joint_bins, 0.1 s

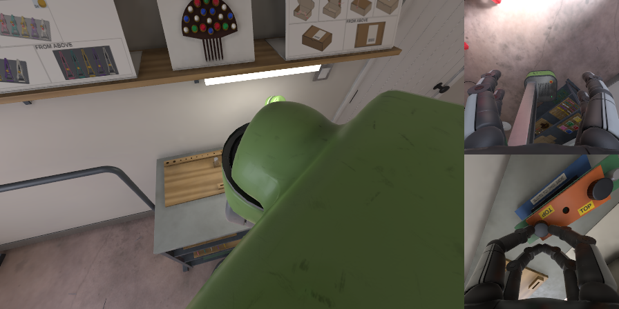R joints 75 27 34 35 140 118 -103, 223 -725 954, 0 0 -100, -98 20 0, 19, tips 18 -17 146, 18 17 146, -18 5 146, -18 -4 146. L joints 95 -28 88 55 67 -156 147, 47 570 1059, 0 0 -100, 100 -9 0, 126, tips 18 74 147, 18 -74 147, -18 -74 147, -18 74 147. Torso joints 826. Base. Head -60 52. Camera 69 -67 1666, 31 -54 -78, -87 -50 0

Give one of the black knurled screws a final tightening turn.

127 132 121 132 128 128 171 8 128 129 128 128 128 128 128 128 128 128 128 128 128 128 128 128 128 128 128 255 128 128 128 128 128 128 128 128 128 128 128 128 128 128 128 128 128 128
